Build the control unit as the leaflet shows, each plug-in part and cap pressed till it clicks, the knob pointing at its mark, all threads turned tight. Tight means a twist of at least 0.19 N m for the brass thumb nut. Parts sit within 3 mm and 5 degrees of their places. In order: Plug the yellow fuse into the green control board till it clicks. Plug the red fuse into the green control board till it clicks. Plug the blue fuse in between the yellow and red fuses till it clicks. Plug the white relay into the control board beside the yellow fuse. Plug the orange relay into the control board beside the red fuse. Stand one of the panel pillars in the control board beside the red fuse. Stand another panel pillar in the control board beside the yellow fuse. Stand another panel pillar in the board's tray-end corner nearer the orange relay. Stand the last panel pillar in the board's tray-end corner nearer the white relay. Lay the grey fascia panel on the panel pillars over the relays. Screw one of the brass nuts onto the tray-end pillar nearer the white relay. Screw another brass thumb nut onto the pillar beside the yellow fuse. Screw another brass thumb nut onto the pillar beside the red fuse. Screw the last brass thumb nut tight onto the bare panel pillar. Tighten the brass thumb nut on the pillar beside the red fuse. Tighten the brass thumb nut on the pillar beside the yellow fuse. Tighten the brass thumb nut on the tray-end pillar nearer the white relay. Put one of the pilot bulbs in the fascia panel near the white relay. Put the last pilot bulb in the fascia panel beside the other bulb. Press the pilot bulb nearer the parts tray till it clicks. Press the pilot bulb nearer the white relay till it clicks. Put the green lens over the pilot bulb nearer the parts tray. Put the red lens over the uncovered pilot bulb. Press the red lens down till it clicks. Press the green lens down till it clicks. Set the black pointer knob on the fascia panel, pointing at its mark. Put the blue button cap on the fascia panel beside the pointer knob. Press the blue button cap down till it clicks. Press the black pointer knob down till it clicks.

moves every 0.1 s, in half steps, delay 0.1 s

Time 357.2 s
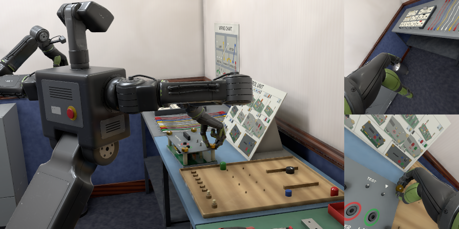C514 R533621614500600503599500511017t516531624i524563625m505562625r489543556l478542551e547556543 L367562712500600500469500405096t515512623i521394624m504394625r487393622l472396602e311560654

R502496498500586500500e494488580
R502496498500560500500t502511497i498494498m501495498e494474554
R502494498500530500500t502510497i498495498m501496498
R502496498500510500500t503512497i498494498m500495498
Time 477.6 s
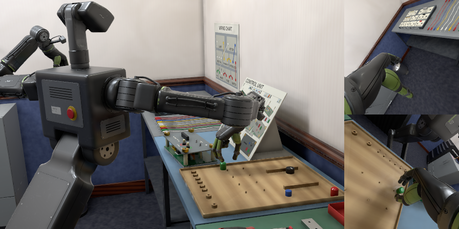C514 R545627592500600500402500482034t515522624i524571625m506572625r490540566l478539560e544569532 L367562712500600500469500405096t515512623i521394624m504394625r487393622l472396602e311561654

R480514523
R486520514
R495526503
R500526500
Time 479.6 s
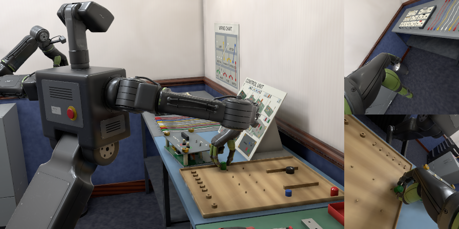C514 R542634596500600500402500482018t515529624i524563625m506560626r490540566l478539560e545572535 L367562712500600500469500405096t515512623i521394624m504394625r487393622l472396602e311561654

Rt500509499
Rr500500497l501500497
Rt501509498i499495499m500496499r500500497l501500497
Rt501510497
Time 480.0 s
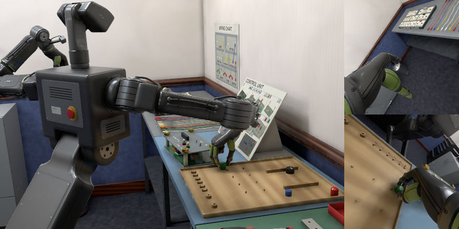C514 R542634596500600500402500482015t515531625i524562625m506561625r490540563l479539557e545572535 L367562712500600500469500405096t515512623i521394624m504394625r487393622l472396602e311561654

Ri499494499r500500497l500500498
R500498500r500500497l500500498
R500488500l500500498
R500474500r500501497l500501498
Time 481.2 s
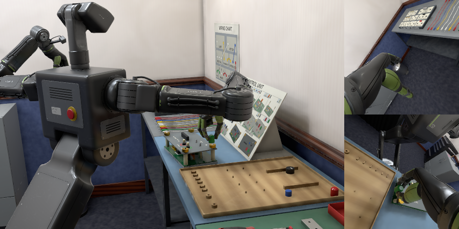C514 R530608604501600500401501487015t515532624i524562626m506561625r490542556l478541551e546566538 L367562712500600500469500405096t515512623i521394624m504394625r487393622l472396602e311561654

R419478554500510500500t501511497i499493497m500495498
R421498551500510500500t501509498i499493498r500501500
R442522538500508500500t501510497m500496498
R464538523t501512497i499493498m500495498e499512520
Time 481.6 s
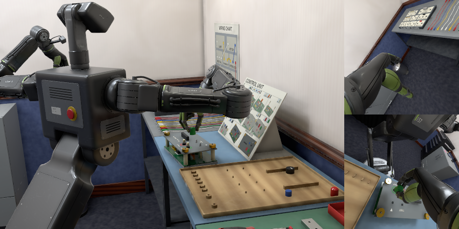C514 R513605615502600499400502494015t515531624i524562625m506560625r490543556l478542551e547566548 L367562712500600500469500405096t515512623i521394624m504394625r487393622l472396602e311561654

R484540510t501511497m500496498
R496530501t501510498i499494498m500497499
R501516496
hold
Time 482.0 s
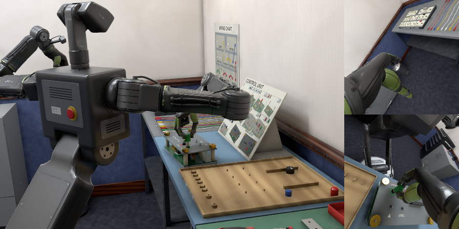C514 R509612618501600499400501495015t515531624i524561625m506560625r490543556l478542551e547569551 L367562712500600500469500405096t515512623i521394624m504394625r487393622l472396602e311561654

hold
hold
R504498501500500502500
R504500501499500504500
R502502500501500504500
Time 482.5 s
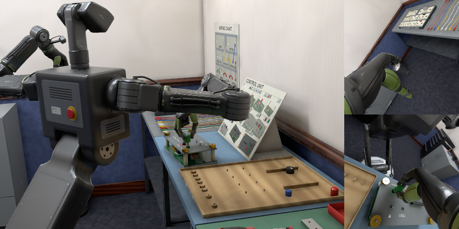C514 R510612618501600499400501495015t515531625i524562625m506561625r490543556l478542551e546569551 L367562712500600500469500405096t515512623i521394624m504394625r487393622l472396602e311561654

R502506498
R502510498
R500514498
R500516498
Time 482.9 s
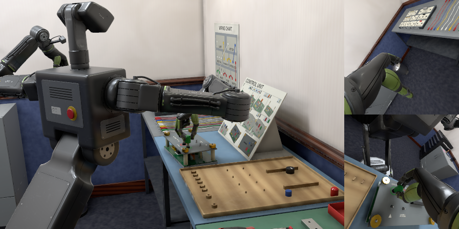C514 R510614618499600499400499495015t515531625i524562625m506561625r490543556l478542551e546570550 L367562712500600500469500405096t515512623i521394624m504394625r487393622l472396602e311561654

R500516498
R500516498
R500514498
hold
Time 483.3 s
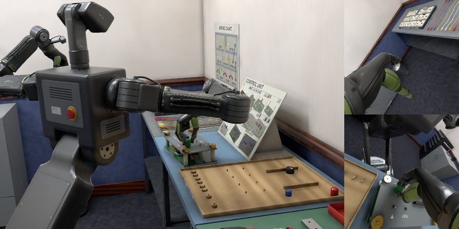C514 R510618618499600499400499495015t515531625i524562625m506561625r490543556l478542551e546572550 L367562712500600500469500405096t515512623i521394624m504394625r487393622l472396602e311561654

R502502500
Rt502511497i499493498
hold
Rt501508498i499495499
Rt500503499i500498499m500499499
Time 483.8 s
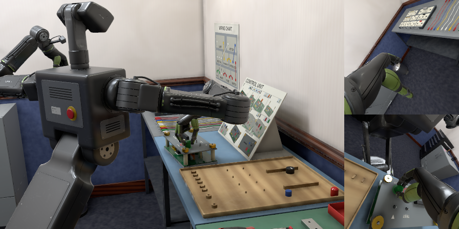C514 R510618618499600499400499495015t515532625i524562625m506561625r490543556l478542551e546572550 L367562712500600500469500405096t515512623i521394624m504394625r487393622l472396602e311561654

R500500498t500499500i500501500m500501500
Rt500497500i500503500m500503500
Rt500495500i500505500m500505500
Rt500492500i499508500m500509500r500498503l500498504
Rt500495500i500505500m500507500r500499503l500499503
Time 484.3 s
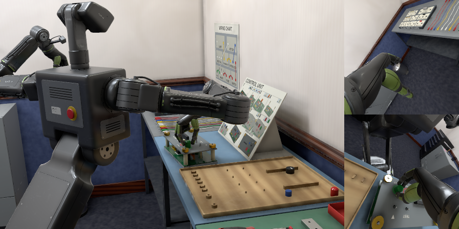C514 R510619618499600499400499495021t515528625i524565626m506563625r490543556l478542551e546572550 L367562712500600500469500405096t515512623i521394624m504394625r487393622l472396602e311561654

Rm500504500r500498506l501498506
Rl501500503
Rl500500503
Rr500500502l500500502
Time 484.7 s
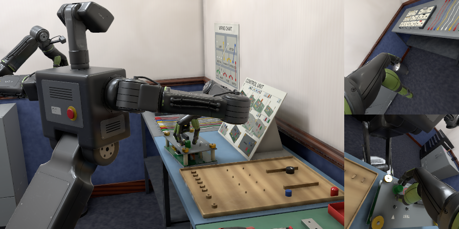C514 R510619618499600499400499495032t514523625i524570626m506570625r490541562l479540556e546572550 L367562712500600500469500405096t515512623i521394624m504394625r487393622l472396602e311561654

R502486498r500500502
R502470498500502500500r500500502
R509454493500508500500r500500502l500500501
R519446485498516500500t501499500i500502500m500501500
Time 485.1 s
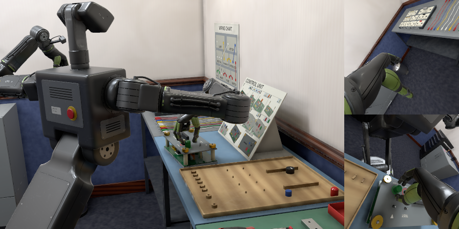C514 R510616618499600499400499495032t514523625i524570626m506570625r490541564l478540558e546571550 L367562712500600500469500405096t515512623i521394624m504394625r487393622l472396602e311561654

R530458476498528500500r500499501
R539478471500536500500l501499501
R541494468500538500500e494480432
R542500466500538500500
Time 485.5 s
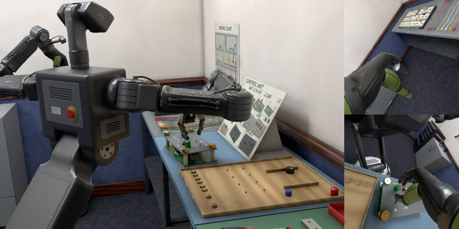C514 R516607614499600499401499514034t515522625i524572626m506571625r490540566l478539559e546567541 L367562712500600500469500405096t515512623i521394624m504394625r487393622l472396602e311561654

R541500468500538498500
R541500470500538498500
R541498470500538500500
R541500468500538500500
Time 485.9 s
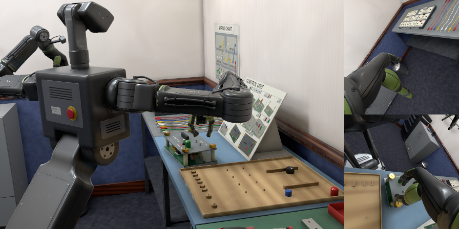C514 R525607607499600499409500542034t515522625i524572626m506571625r490540566l479539560e543564527 L367562712500600500469500405096t515512623i521394624m504394625r487393622l472396602e311561654

R541500468498538498500
R543500470498538498500
R541498470500538500500
R541498470500538500500
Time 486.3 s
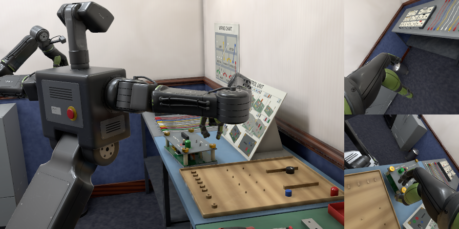C514 R534607600500600499425500566034t515522625i524572626m506571625r490540566l479539560e539561515 L367562712500600500469500405096t515512623i521394624m504394625r487393622l472396602e311561654

R541500470500540500500
R541500470500540498500
R541500470498538498500
R541500470498538498500
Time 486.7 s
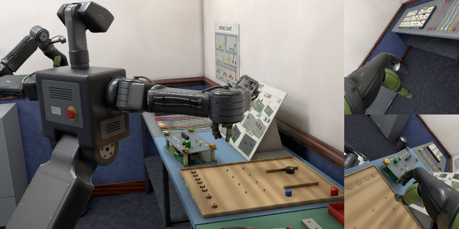C514 R543607594499600500447500585034t515522625i524572626m506571625r490540566l479539560e533558505 L367562712500600500469500405096t515512623i521394624m504394625r487393622l472396602e311561654

R543502470500538500500
R541502470500538500500
R541502470500538498500
R541502472498538498500
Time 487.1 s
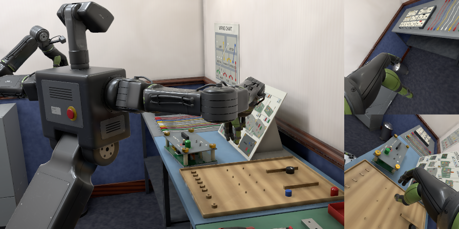C514 R552608587499600499474500596034t515522625i524572626m506571625r490540566l479539560e528556498 L367562712500600500469500405096t515512623i521394624m504394625r487393622l472396602e311561654

R541502472498538500500
R543502470500538500500
R543502470500538498500e481496481
R543504470498538498500
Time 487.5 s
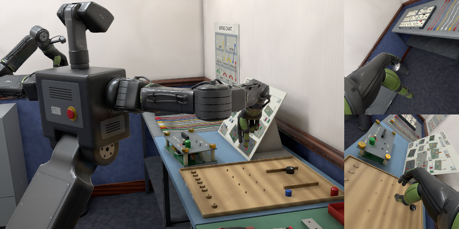C514 R561608580499600500502500600034t515522625i524572626m506571625r490540566l479539560e524553494 L367562712500600500469500405096t515512623i521394624m504394625r487393622l472396602e311561654

R543502472498540498500
R541504470500540500500
R541504470500538498500
R543504470498538498500
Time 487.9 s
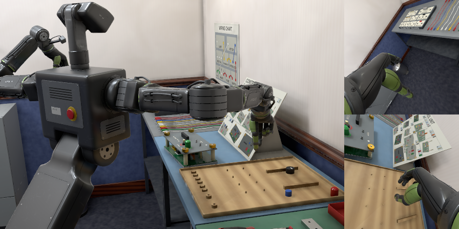C514 R570609574499600500531500595034t515522625i524572626m506571625r490540566l479539560e520552491 L367562712500600500469500405096t515512623i521394624m504394625r487393622l472396602e311561654

R543504472498538500500
R543506472500538500500
R541506472500538498500
R541504470498540498500
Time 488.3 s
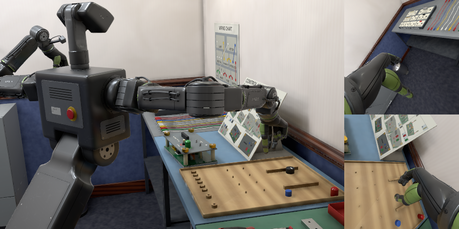C514 R579610567499600500556501583034t515522625i524572626m506571625r490540566l479539560e519550490 L367562712500600500469500405096t515512623i521394624m504394625r487393622l472396602e311561654

R541504470498540498500
R543506472498538498500
R543506472500538500500
R543506470500538500500
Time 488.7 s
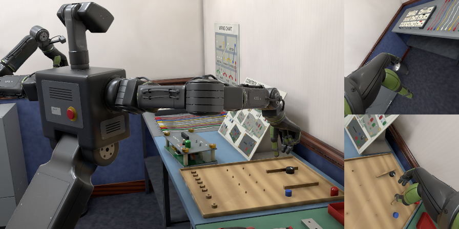C514 R587612561500600500578500563034t515522625i524572626m506571625r490540566l479539560e519549490 L367562712500600500469500405096t515512623i521394624m504394625r487393622l472396602e311561654

R541506472498538498500e507508505
R541508472498540498500e511512508
R541506472500540500500
R541506470500538500500
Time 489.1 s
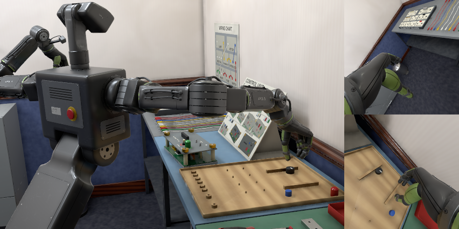C514 R596613554500600500593500538034t515522625i524572626m506571625r490540566l479539560e521551492 L367562712500600500469500405096t515512623i521394624m504394625r487393622l472396602e311561654

R541508470498538498500
R543506472498538498500
R543506472498538500500
R541506472498540500500
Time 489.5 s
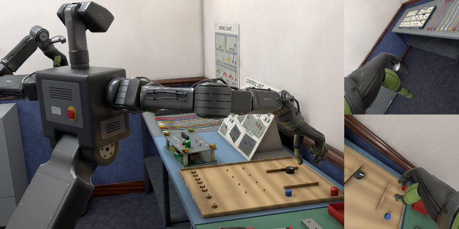C514 R605615547500600500599500510034t515522625i524572626m506571625r490540566l479539560e525552495 L367562712500600500469500405096t515512623i521394624m504394625r487393622l472396602e311561654

R541506472498540498500
R541508472498538498500
R538520473500534500500
R532534477500530500500
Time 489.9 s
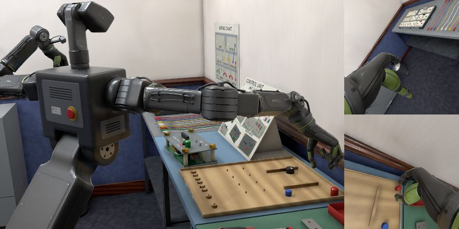C514 R614617541500600500598500480034t515522625i524572626m506571625r490540566l479539560e529556500 L367562712500600500469500405096t515512623i521394624m504394625r487393622l472396602e311561654

R520536487498518498500
R507530495498508498500
R500516500
R500504500
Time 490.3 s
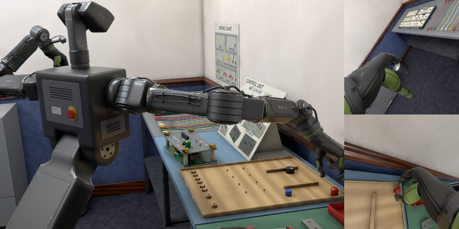C514 R619624537500600500594500466034t515522625i524572626m506571625r490540566l479539560e533559504 L367562712500600500469500405096t515512623i521394624m504394625r487393622l472396602e311561654

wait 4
R500498502
R499498504
hold
hold
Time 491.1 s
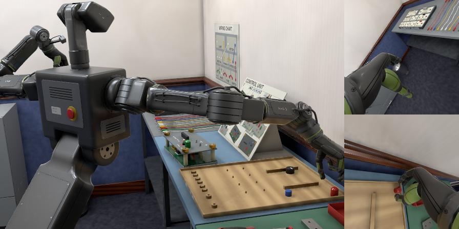C514 R619625537500600500594500466034t515522625i524572626m506571625r490540566l479539560e533559504 L367562712500600500469500405096t515512623i521394624m504394625r487393622l472396602e311561654

hold
R501500492
R504502484
R507510479
R507520481
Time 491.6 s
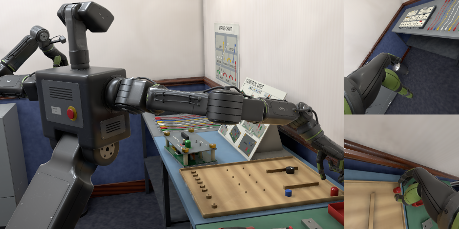C514 R620625536500600500594500466034t515522625i524572626m506571625r490540566l479539560e533559504 L367562712500600500469500405096t515512623i521394624m504394625r487393622l472396602e311561654

R505526491
R502526498
R500522502
R500516500
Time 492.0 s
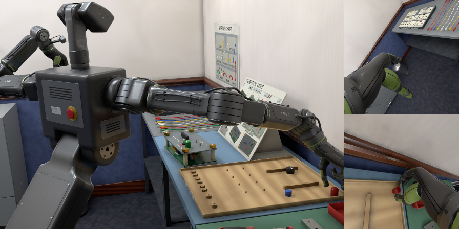C514 R621631533500600500594500466034t515522625i524572626m506571625r490540566l479539560e533560505 L367562712500600500469500405096t515512623i521394624m504394625r487393622l472396602e311561654

R500508500
hold
hold
Rt500506500i500494500m500495500
hold
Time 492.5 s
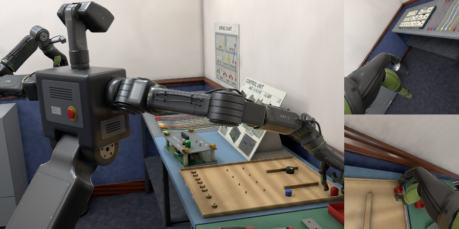C514 R621633533500600500594500466034t515522625i524572626m506571625r490540566l479539560e534561506 L367562712500600500469500405096t515512623i521394624m504394625r487393622l472396602e311561654

Rt500506500i500494500m500495500
Rt500505500i500494500m500495500
Rt500505500i500494500m500495500
Rt499505500i500494500m500495500
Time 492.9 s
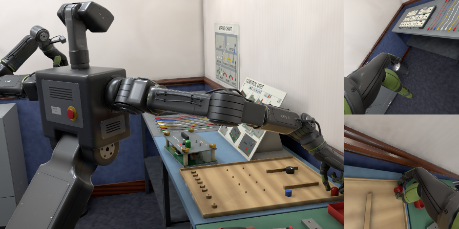C514 R621633533500600500594500466021t516529625i524565626m506565625r490540566l479539560e534561506 L367562712500600500469500405096t515512623i521394624m504394625r487393622l472396602e311561654

Rt500501500i499498500m500499500
Rt500507498i499497499m500498499l500500499
Rt501513496i499495498m500495498r500500497l500500498
Rt502517494i499493497m500493497l501500497
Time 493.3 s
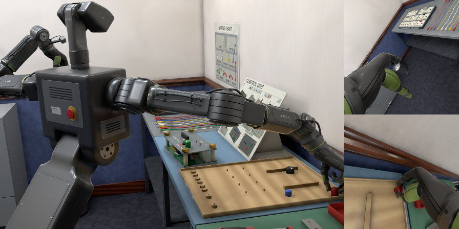C514 R621633533500600500594500466017t515530625i524561626m506563626r490540566l479539560e534561506 L367562712500600500469500405096t515512623i521394624m504394625r487393622l472396602e311561654

Rt502515495r500500497
Rt502515496i498492498m499491497r500500497l501501497
Rr500500497
Rr500500497l500500498
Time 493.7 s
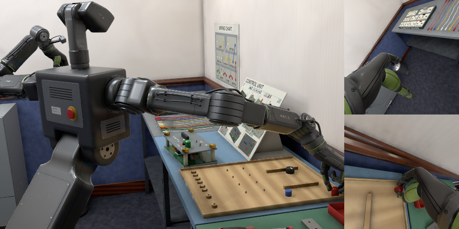C514 R621633533500600500594500466015t515532624i524561625m506563625r490540562l479539556e534561506 L367562712500600500469500405096t515512623i521394624m504394625r487393622l472396602e311561654

Rt501515495r500500497l500500498
hold
R500486502i499492497m500493497r500501498l500501498
R498472502
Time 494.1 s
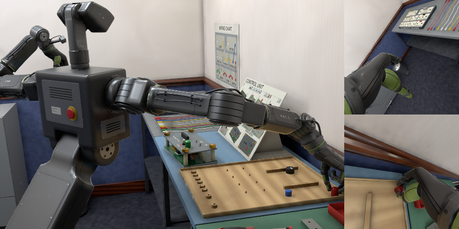C514 R621633533500600500594500466014t516532625i523561626m506562626r491540559l479539554e534561506 L367562712500600500469500405096t515512623i521394624m504394625r487393622l472396602e311561654

R495450503500498500500
R491434509500492500500r499501499l500501499
R477432521500482502500
R461442532502474502500
